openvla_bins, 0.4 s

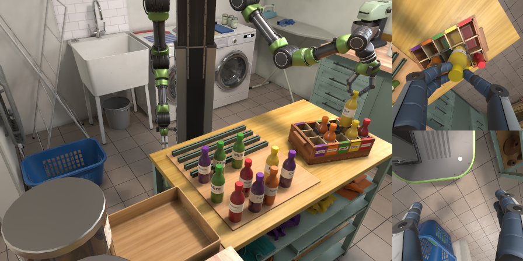R -204 93 1929, 0 88 48, 15 48 -87, 126, tips 0 -75 146, 12 74 147, -12 74 147. L 696 -166 1294, -8 82 57, 96 23 -19, 17, tips 0 16 145, 12 -17 146, -12 -18 147. Base. Camera 1731, 1 -83 -56

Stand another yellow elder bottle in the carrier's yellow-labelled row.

128 128 128 128 128 128 255 128 128 128 128 128 128 128 128 128 128 146 140 128 128 128 4 128 128 128 128 129 127 128 129 127 128 128 128
